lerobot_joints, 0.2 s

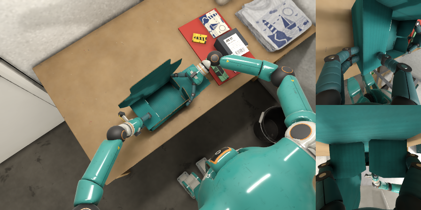R joints 54 52 -45 84 -54 55 10, 506 -88 42, 1 90 -44, -100 1 0, 126, tips 0 -85 138, 12 81 141, -12 84 138. L joints 105 71 -107 107 -56 33 -54, 478 126 79, 7 -56 -83, 0 -83 56, 39, tips 0 28 145, 12 -29 147, -12 -28 147. Torso joints 450. Base. Camera 289 199 1112, 20 -15 -97, -61 -79 0
{"right_j1.pos": 53.5, "right_j2.pos": 52.4, "right_j3.pos": -45.2, "right_j4.pos": 83.7, "right_j5.pos": -54.1, "right_j6.pos": 54.8, "right_j7.pos": 10.0, "right_grip.pos": 100, "right_thumb_x.pos": 0.0, "right_thumb_y.pos": -85.4, "right_thumb_z.pos": 138.2, "right_index_x.pos": 11.5, "right_index_y.pos": 81.5, "right_index_z.pos": 141.5, "right_middle_x.pos": -11.5, "right_middle_y.pos": 83.9, "right_middle_z.pos": 138.5, "left_j1.pos": 105.4, "left_j2.pos": 70.7, "left_j3.pos": -106.6, "left_j4.pos": 107.1, "left_j5.pos": -56.3, "left_j6.pos": 32.6, "left_j7.pos": -54.4, "left_grip.pos": 31, "left_thumb_x.pos": 0.0, "left_thumb_y.pos": 28.0, "left_thumb_z.pos": 145.4, "left_index_x.pos": 11.5, "left_index_y.pos": -28.5, "left_index_z.pos": 146.9, "left_middle_x.pos": -11.5, "left_middle_y.pos": -28.3, "left_middle_z.pos": 146.7, "t1.pos": 450.3, "forward.pos": 0.0, "left.pos": 0.0, "turn_left.pos": 0.0}

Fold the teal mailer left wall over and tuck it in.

{"right_j1.pos": 53.5, "right_j2.pos": 52.3, "right_j3.pos": -45.2, "right_j4.pos": 83.8, "right_j5.pos": -54.3, "right_j6.pos": 54.4, "right_j7.pos": 10.0, "right_grip.pos": 100, "right_thumb_x.pos": 0.0, "right_thumb_y.pos": -66.3, "right_thumb_z.pos": 146.2, "right_index_x.pos": 11.5, "right_index_y.pos": 63.5, "right_index_z.pos": 148.5, "right_middle_x.pos": -11.5, "right_middle_y.pos": 74.4, "right_middle_z.pos": 143.1, "left_j1.pos": 114.0, "left_j2.pos": 67.5, "left_j3.pos": -115.4, "left_j4.pos": 111.3, "left_j5.pos": -69.2, "left_j6.pos": 28.0, "left_j7.pos": -39.6, "left_grip.pos": 29, "left_thumb_x.pos": 0.0, "left_thumb_y.pos": 28.3, "left_thumb_z.pos": 145.3, "left_index_x.pos": 11.5, "left_index_y.pos": -26.7, "left_index_z.pos": 146.1, "left_middle_x.pos": -11.5, "left_middle_y.pos": -26.8, "left_middle_z.pos": 146.0, "t1.pos": 449.9, "forward.pos": 0.0, "left.pos": 0.0, "turn_left.pos": 0.0}
